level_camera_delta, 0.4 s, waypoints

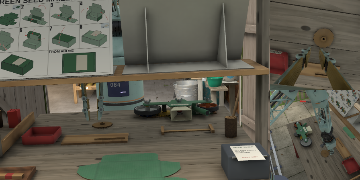R -203 448 1661, -1 98 -21, 100 0 -2, 34. Camera 1363, -1 21 98, 100 5 0

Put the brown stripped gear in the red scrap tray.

R510498512500498500500
